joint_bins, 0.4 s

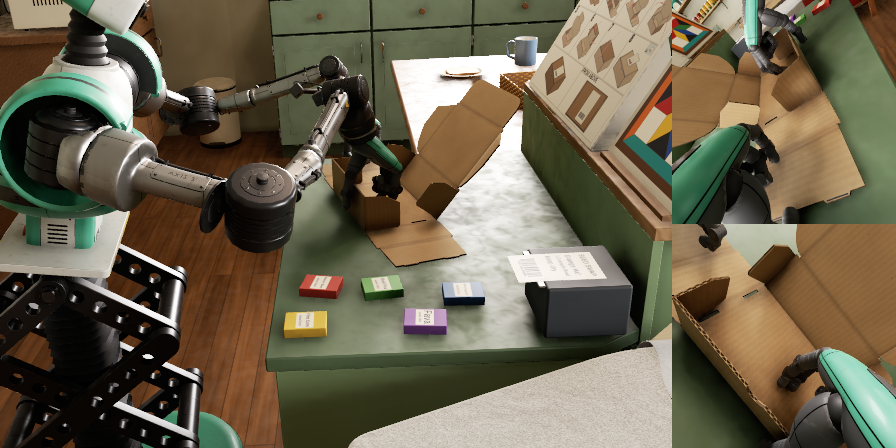R joints 83 26 -69 97 63 -89 40, 515 -14 26, -28 -12 -95, 87 39 -30, 59, tips 15 7 124, 23 79 125, 6 83 124, -10 41 66, -21 39 60. L joints 47 50 -23 90 93 -81 -54, 538 251 1, 4 -12 -99, -31 94 -13, 32, tips 15 -13 108, 16 -78 107, 6 -43 75, -10 -40 66, -21 -39 60. Torso joints 182. Base. Camera 336 -1266 567, 9 90 -42, 99 -12 -5

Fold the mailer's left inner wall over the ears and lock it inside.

128 128 128 128 128 128 128 238 128 128 128 129 131 127 128 130 128 128 128 128 128 128 128 129 128 128 127 128 128 128 44 129 126 127 128 128 128 128 128 128 128 128 128 128 128 128 128 128 128 128
